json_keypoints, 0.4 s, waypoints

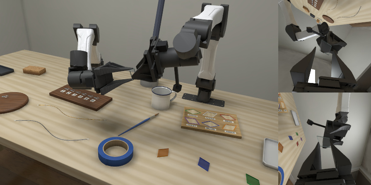R 450 77 230, -7 98 21, -10 -21 97, 32. L 448 101 240, 6 -97 -22, 95 12 -28, 52. Camera 1075 344 497, -84 -31 -44, -37 93 4
{"right": {"points": [458.3, -39.7, 205.6, 453.0, 83.0, 204.9, 447.9, 71.9, 255.7]}, "left": {"points": [440.5, 218.3, 266.7, 482.1, 105.8, 230.3, 413.3, 97.1, 250.2]}}

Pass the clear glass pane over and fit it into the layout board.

{"right": {"points": [458.3, -39.7, 205.7, 452.9, 82.7, 206.3, 448.0, 72.2, 254.4]}, "left": {"points": [440.5, 213.4, 262.9, 481.5, 100.6, 227.1, 412.6, 92.3, 247.0]}}
